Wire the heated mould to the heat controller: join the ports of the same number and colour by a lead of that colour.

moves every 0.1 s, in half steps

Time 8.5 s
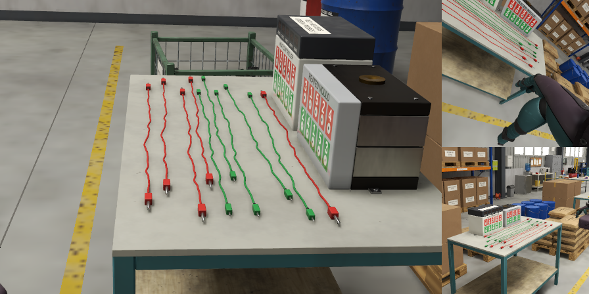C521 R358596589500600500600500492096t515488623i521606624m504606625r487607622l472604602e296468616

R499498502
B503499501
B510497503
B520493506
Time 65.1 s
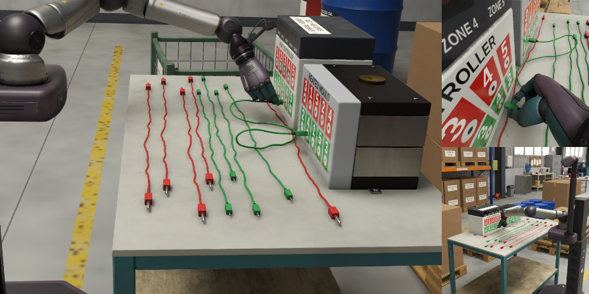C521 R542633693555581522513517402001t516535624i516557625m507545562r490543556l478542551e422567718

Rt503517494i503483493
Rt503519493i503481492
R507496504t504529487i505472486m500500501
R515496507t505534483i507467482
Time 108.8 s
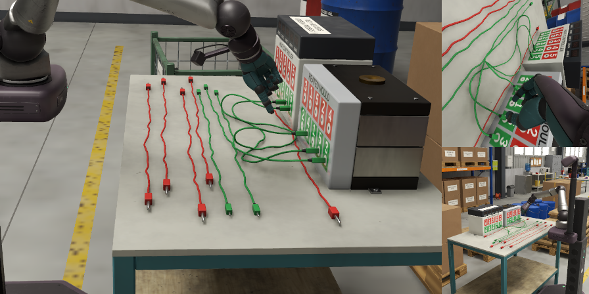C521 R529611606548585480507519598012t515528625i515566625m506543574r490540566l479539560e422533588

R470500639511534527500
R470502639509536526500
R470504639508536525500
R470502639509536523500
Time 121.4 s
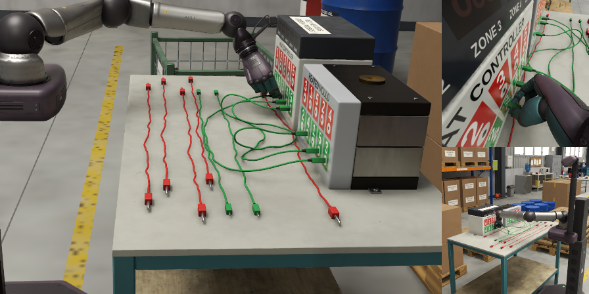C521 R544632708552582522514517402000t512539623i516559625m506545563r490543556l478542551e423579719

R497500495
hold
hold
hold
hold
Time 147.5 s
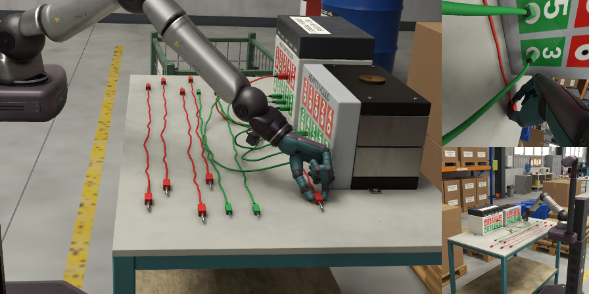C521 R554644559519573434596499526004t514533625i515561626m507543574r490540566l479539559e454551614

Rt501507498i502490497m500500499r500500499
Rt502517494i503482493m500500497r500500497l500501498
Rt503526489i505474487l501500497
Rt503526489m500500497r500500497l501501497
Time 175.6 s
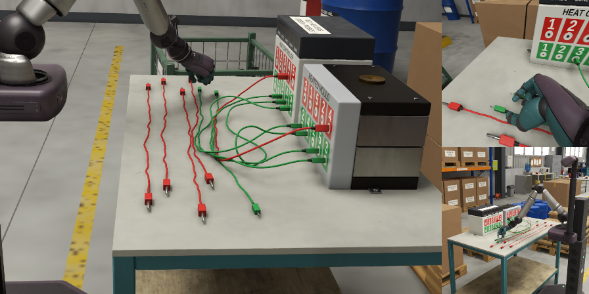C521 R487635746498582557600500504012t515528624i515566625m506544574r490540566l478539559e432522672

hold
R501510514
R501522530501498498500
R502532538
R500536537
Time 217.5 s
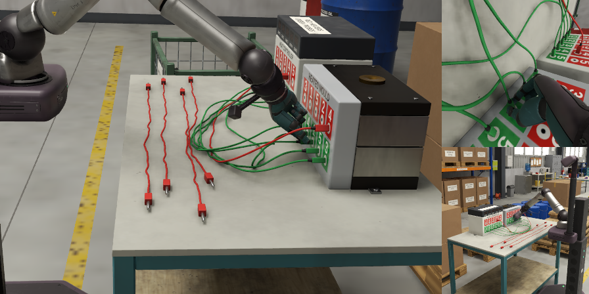C521 R553633614574566484490534593000t518537624i518558626m506545563r490543556l478542551e448540616

Rt500498500i499502500
Rt499496500i497504500
Rt499492500i498509499m500500502r500499502l500499501
Rt498490500i499509499m500497504r500496503l501497503
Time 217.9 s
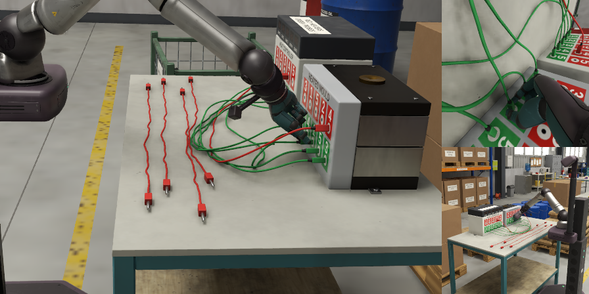C521 R553633614574566484490534593009t518531624i516564625m507545564r490543557l478541551e448540616

Rt498493500i499506499m500499507r500499505l500499504
Rt498497500i500502500m500500504r500499504l500499503
Rm500500506r500502505l500499506
Rm500500505r500499505
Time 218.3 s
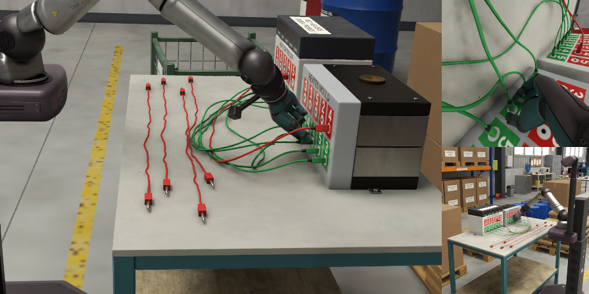C521 R553633614574566484490534593015t516526624i515568625m507543570r490541562l478539557e448540616

R487490503i500499500m500500505r500499505
R468474507
R445452509501506498500
R426432511504514498500
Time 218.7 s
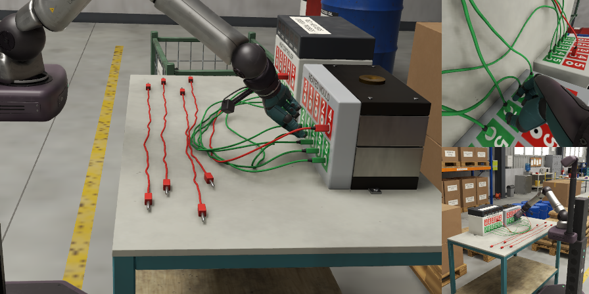C521 R548628615574565483491534594015t515526624i515568625m507543574r490540566l478539559e445535617

R414418509507526498500
R410414505508536496500
R411422494509542495500
R416442479512546495500
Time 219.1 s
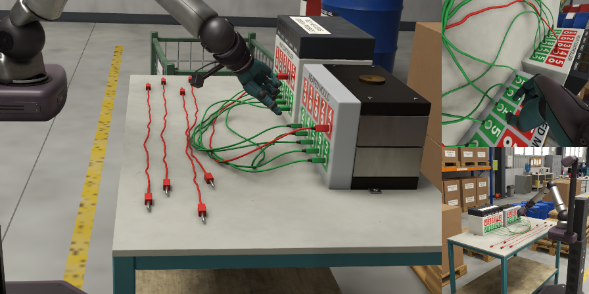C521 R533615615571565472511530595015t515526624i515568625m507543574r490540566l478539559e430519620

R423464467512548495500e421450501
R429482454512550495500
R434494448511548493500
R437502442511548493500
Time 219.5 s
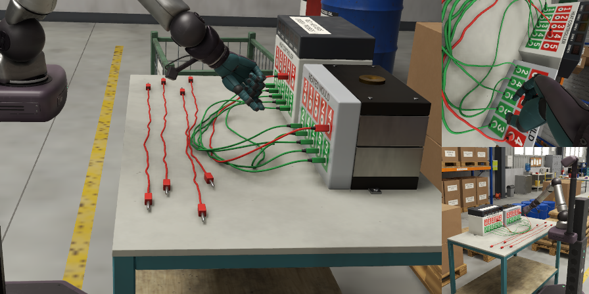C521 R522612606563565457538522590015t515526624i515568625m507543574r490540566l478539559e418512620

R438508440511548493500
R439512439512550495500
R441514437512550495500
R441516437512548495500
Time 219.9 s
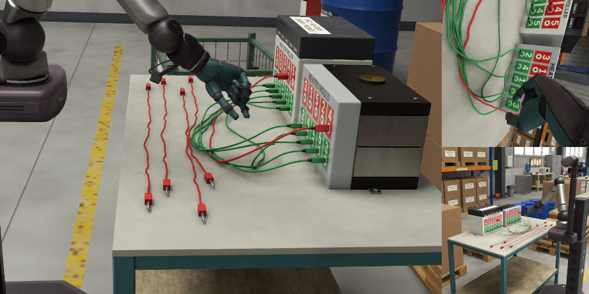C521 R513614597553566447560515579015t515526624i515568625m507543574r490540566l478539559e412510617

R441518437512548495500
R443520437511550493500
R448526441511550493500
R454532446511550493500
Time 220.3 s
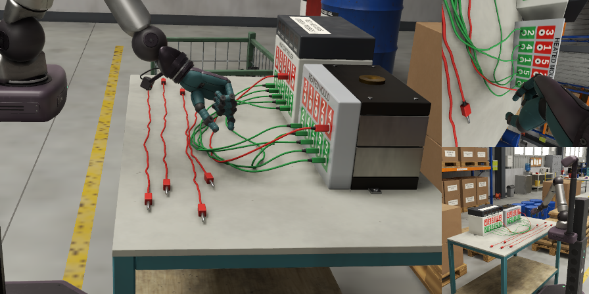C521 R502618585537569438582507557015t515526624i515568625m507543574r490540566l478539559e412508621

R462548455511550493500
R473568467511548493500
R483578480509544495500
R491576489508536496500
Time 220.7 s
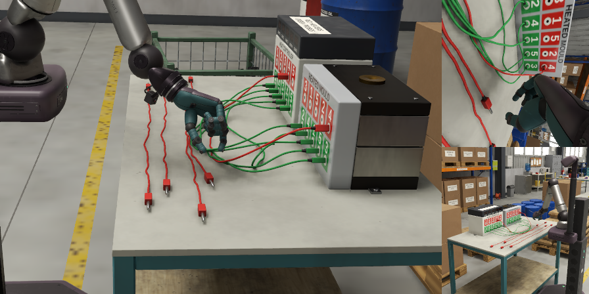C521 R498629580523572435594501534015t515526624i515568625m507543574r490540566l478539559e423512626

R495556496504526498500
R497532497501516498500
hold
hold
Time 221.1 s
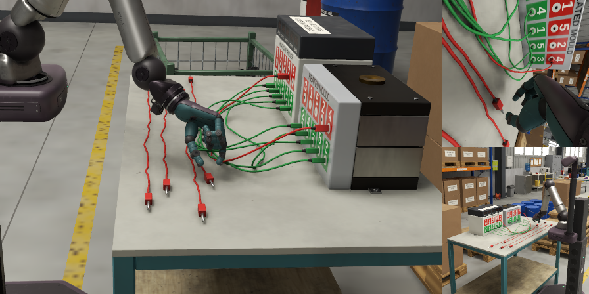C521 R497635579517573434597500526015t515526624i515568625m507543574r490540566l478539559e431517630

hold
hold
R497520503
R496540505501502498500
R496552505
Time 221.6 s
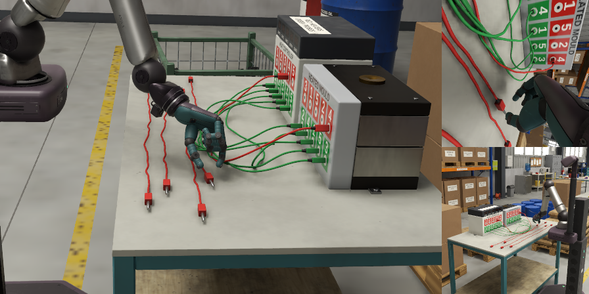C521 R497637580517573434597500525015t515526624i515568625m507543574r490540566l478539559e433519630

R497548503
R497532500
hold
hold
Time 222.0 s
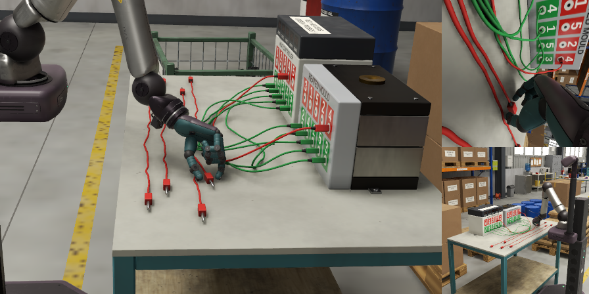C521 R497644580517573434597500525015t515526624i515568625m507543574r490540566l478539559e438523629

Rt500501500
Rt501508498i501492498m500500498r500500498l501501499
Rt502516496i502485496m500500497r500500497l501501497
Rt503522493i504478492m500500497
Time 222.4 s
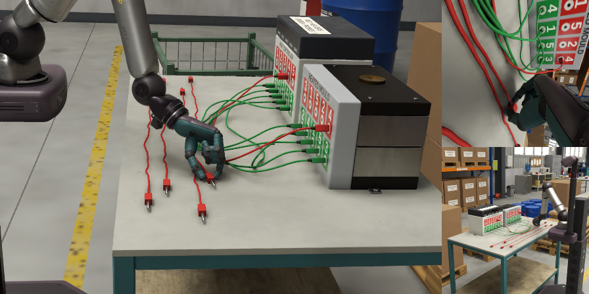C521 R497644580517573434597500525003t515534622i516560623m507543572r490540564l479540557e438523629

Rt502518494i503482494m500500497r500500497
Rt502517494i503482493m500500497r500500497l501500498
Rm500500497l501501498
R497502500t502518494i502481493m500500497r500500497l500501498
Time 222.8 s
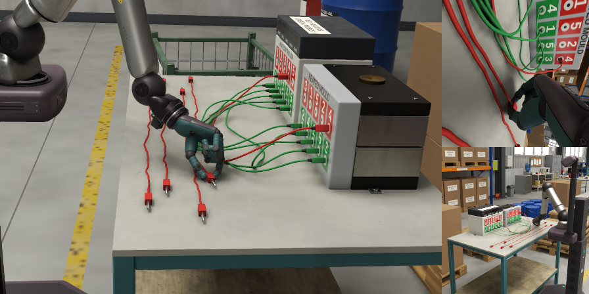C521 R497644580517573434597499525001t515535622i517559623m507543569r490540561l479540555e438523629

Rm500500497r500500497l500500498
Rt503519493m500500497l500500498
Rt503520492m500500497r500501497l500501498
R498496499
R502476501499496502500
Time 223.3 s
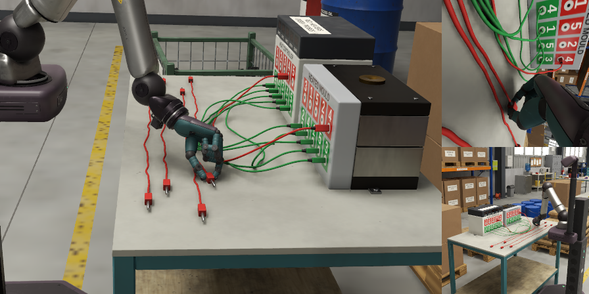C521 R497644580517573434597500525001t515535623i516559624m507543564r490541557l479541552e438523629

R505452504499490502500i504481492m500501499r499501499l500501499
R511434509496478505500t501513496i502487495
R517430514494468510500t501506499i501493498m500501499r500501499
R523436516493462518500m500501499r500501499l500500499
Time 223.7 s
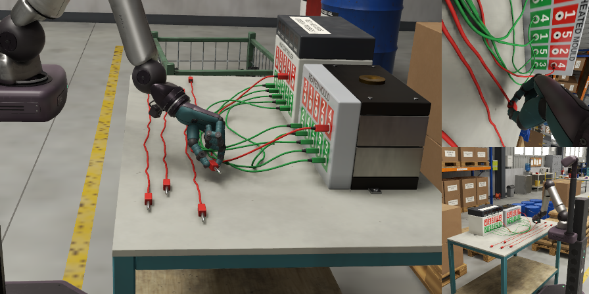C521 R498637581521573434595502532002t515535623i517559624m507544563r490542557l478542551e430517628

R522442514494462523500r500502499
R519450511495464527500i501493498
R518454510497468529500t501511497i501490497
R518458507494470529500t502513495i502487495
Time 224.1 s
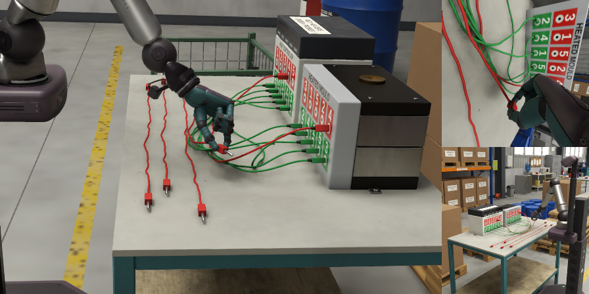C521 R503627584525574438583517553003t515534623i516560624m507545562r490543556l478542551e419512620

R519454505492472525500t502516494i503485494e426516380
R519452505492470522500t502517493i503482492e435528385
R521448510492466522500t502518493
R524448515492462519500t502517494i503483493
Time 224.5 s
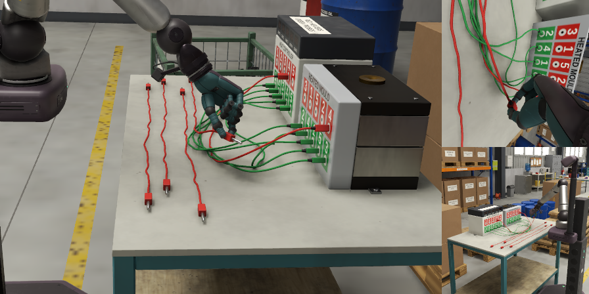C521 R506620585524574438570531565002t516535623i516559624m507545562r490543556l478542551e408515601

R526448519490458512500t502520492i504481492
R525452521489456504500
R525458521488454495500t502521492i502480491
R527464520488454490500t502517494i500482493
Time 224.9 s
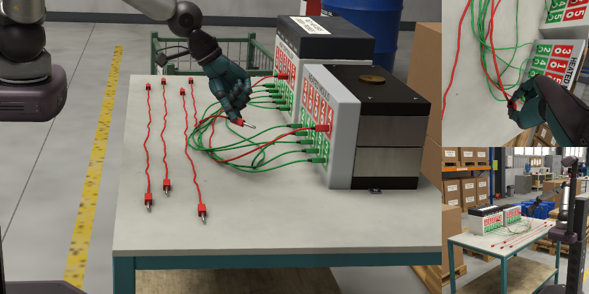C521 R511612588536572440551539577002t514536623i518559624m507545562r490543556l478542551e404521591

R530468520490456484500t503515495i500484494
R532476521491456482500t502508498i501491498
R536484522496456483500t502507498
R543494523499456486500
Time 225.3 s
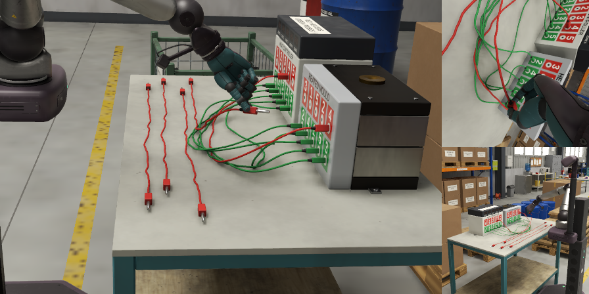C521 R517608592556565449533539586003t515535623i516560625m507545562r490543556l478542551e401528582

R553504527505454491500t501508498
R562514526507454498500
R570520522507456504500
R575522516508462506500t501510497i502490496
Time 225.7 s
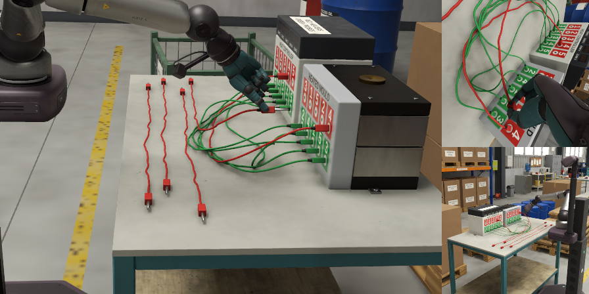C521 R528610597569564467511536593003t516534624i516560625m507545562r490543556l478542551e408545572

R575524510506470508500
R570524507505476507500
R563520503502482504500
R551516501499486502500
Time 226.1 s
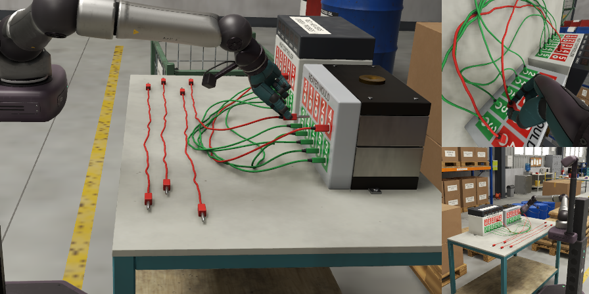C521 R540614599570568480494533594003t516534624i516559625m507545562r490543556l478542551e421558572

R531510500
hold
hold
R499498502
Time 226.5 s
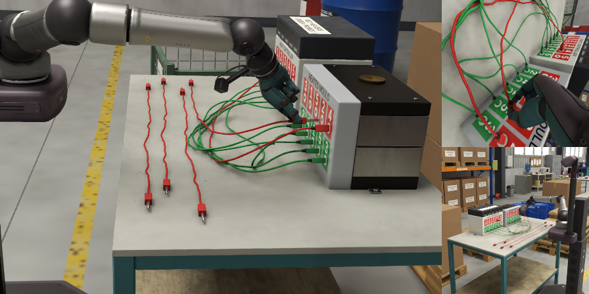C521 R544615599571568482491534594003t516534624i516559625m507545562r490543556l478542551e426561574

hold
R499498502499500502500
R502496501499498504500
R503490500499496510500
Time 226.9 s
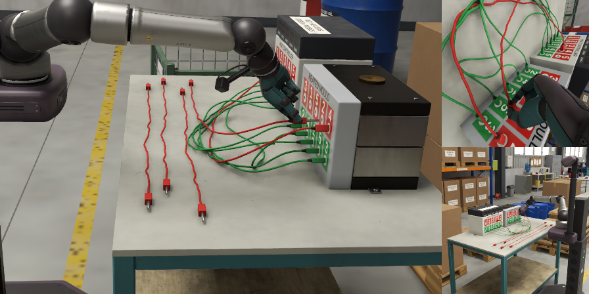C521 R545615598570569482490534594003t516534624i516559625m507545562r490543556l478542551e426561574

R507490501499496510500
R509492502
R510496503499498504500t499510497i501490497
R510498503
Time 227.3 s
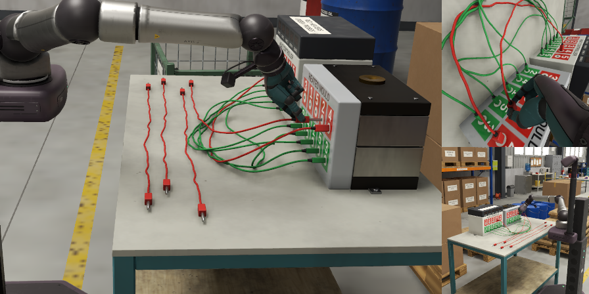C521 R546614599567572483487534593003t515534624i516560625m507545562r490543556l478542551e430561577

R513498503
R517498504
R516498503
hold
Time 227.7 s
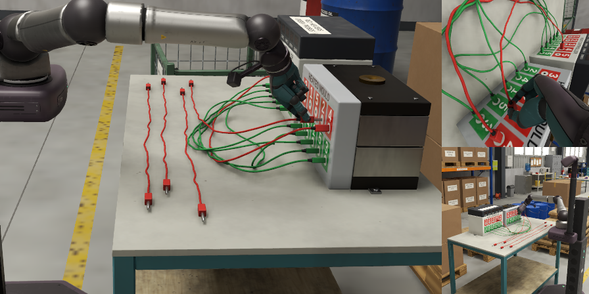C521 R549615599567572483487534593003t515535623i516560625m507545562r490543556l478542551e433562579

Rt501510497i502489496
Rt501512496i503486495
Rt501515495i503484494
R500498503t501518494i503482493
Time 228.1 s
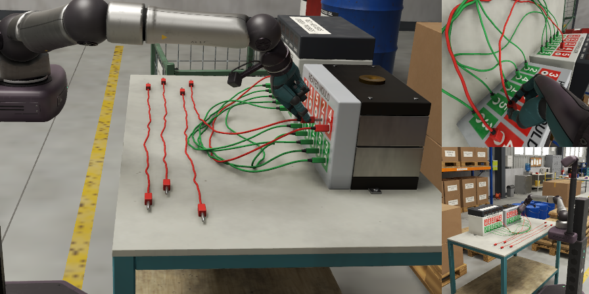C521 R549615599567572483487534593002t516535623i517559625m507545562r490543556l478542551e433562579

Rt501520492i503479491
R503498503t502527488i505472487
R509496502t503531485i505468483
R517496501t503531485
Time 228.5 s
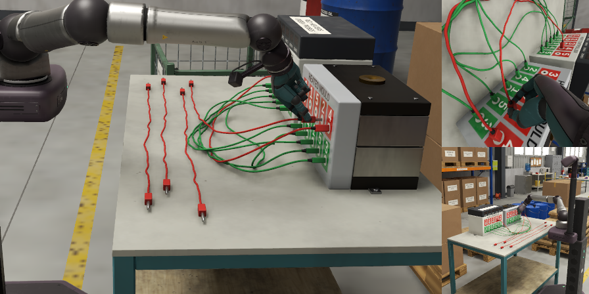C521 R550614599567572483487534593001t516536623i516559625m507545562r490543556l478542551e434562580

R523496501i507468483
R525496498
R527496499
R533496499
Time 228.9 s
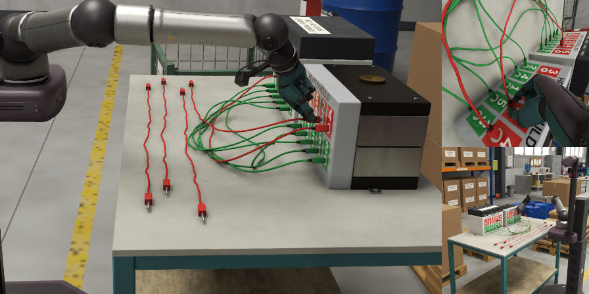C521 R553614599567573484486534593001t517536623i516560625m507545562r490543556l478542551e438564582

R533496499
R530496499
hold
R520498498
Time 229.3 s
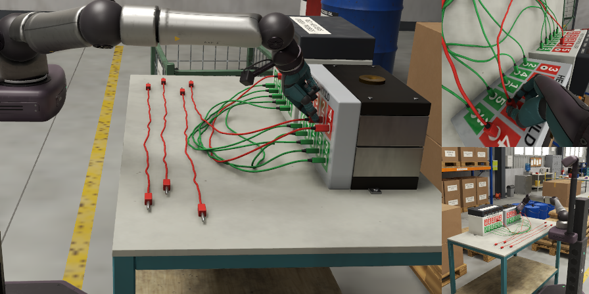C521 R555614599566573484485534593000t520537623i516560625m507545562r490543556l478542551e441565585

R507500501e497506495
R499500502
hold
R502500501
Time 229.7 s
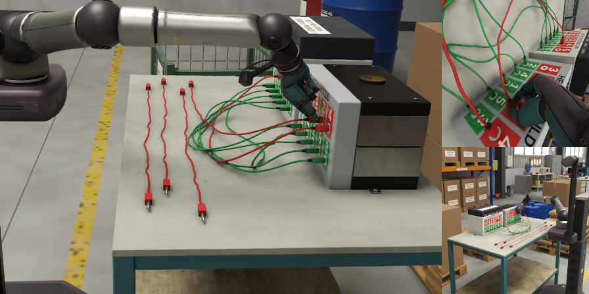C521 R555614599567573483486534593000t519537623i516560625m507545562r490543556l478542551e439565584

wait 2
Rt500521492i504478491
Rt500505498i501494498
Rt500499500i500501500
Rt500497500i500504500
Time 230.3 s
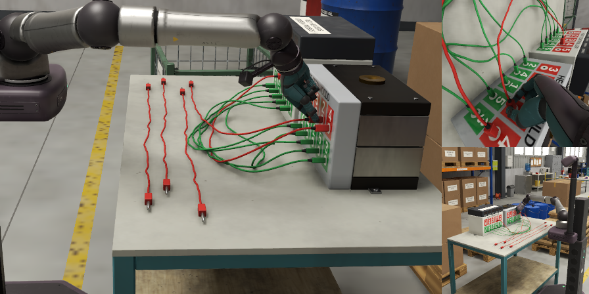C521 R555614599567572483486534593002t520536623i516561625m507545562r490543556l478542551e439565583

R502500501t499493500i500505500m500500501r500499501l500500501
Rt497492501i499506500m500499505r500498504l500498504
Rt496493501i499503500m500499506r500499503l500499503
Rm499500506r500498506l501499504
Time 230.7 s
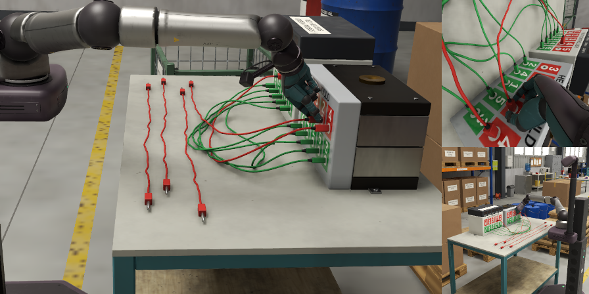C521 R555614599567572483487534593013t516527624i515567625m507544567r490542559l478541554e439565584

Rm499500504r500499504
Rm499501504r500500504l501498504
R490494502m500500502r500501503
R472480505m500500502r500500502l501499503
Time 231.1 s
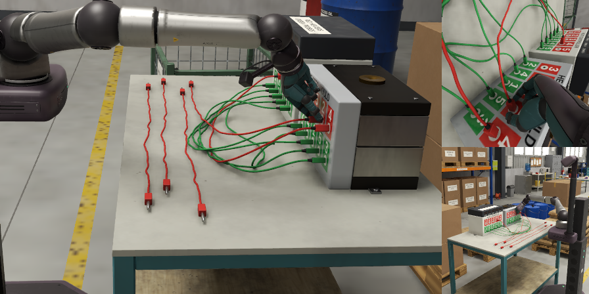C521 R555614599567572483487534593015t515526624i515567625m506544571r490541564l479539558e439565583

R451464509500502500500m500500502r500500502
R427448509503504503500m500500502r500499501l500500502
R410440514508510506500m500500502r500499501l500500501
R397440526514516512500m500500502r500499501
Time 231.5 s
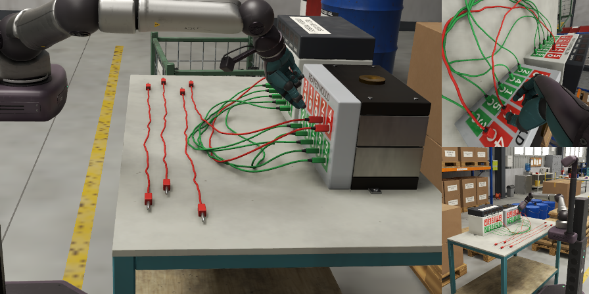C521 R543606601565574483489532594014t515526624i515567625m506544573r490540565l479539560e429557578

R398446547518522515500e419436479
R410464576522528521500m500500501e438442493
R426482600525530523500
R445498618525532526500
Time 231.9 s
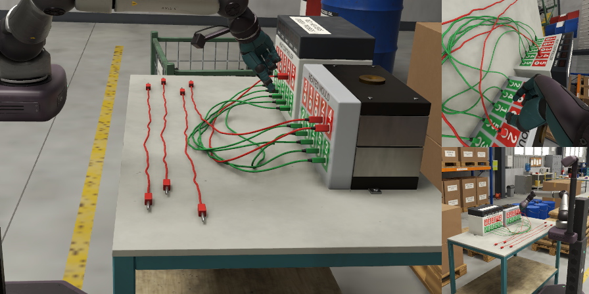C521 R528601613554583483502519598014t515526624i515567625m506544574r490540566l479539560e418547576

R454506626524532528500
R460510628522534529500
R462510630522534529500
R462512630522534529500
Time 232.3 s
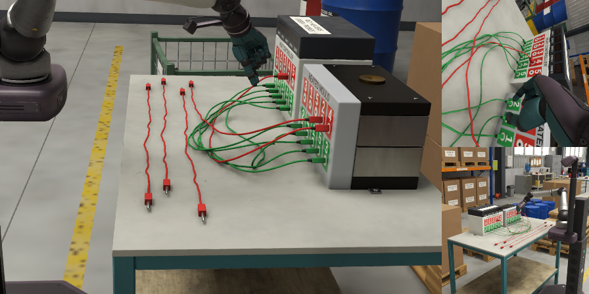C521 R521603634536592485519508598014t515526624i515567625m506544574r490540566l479539560e419538582

R462512630521534528500
R460512631520534530500
R460512631518536528500e525460563
R461512634518536525500
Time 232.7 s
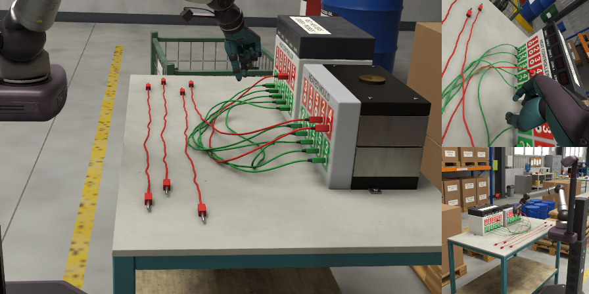C521 R514605656517598490537503593014t515526624i515567625m506544574r490540566l479539560e423531592

R461514634518538523500
R458514634516538521500
R458514634517538520500
R459514633519536518500
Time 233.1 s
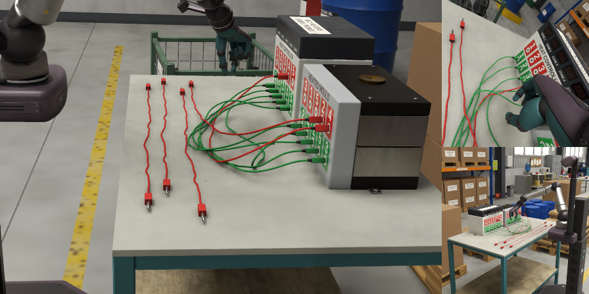C521 R507608679503600498556500583014t515526624i515567625m506544574r490540566l479539560e426523605

R459514633518536515500
R458514631518536513500
R455514632519538511500
R456512630522538511500
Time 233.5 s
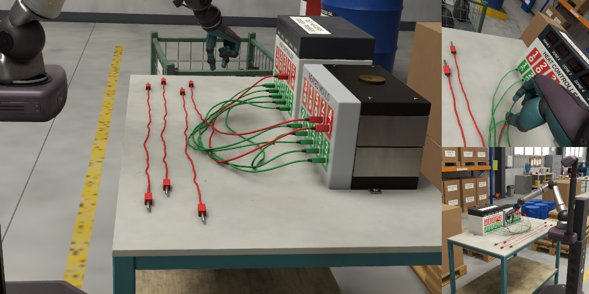C521 R500611701496600508572497569014t515526624i515567625m506544574r490540566l479539560e428517621

R456514630524538509500
R457514629525536508500
R456514630528536508500
R455514629528536508500
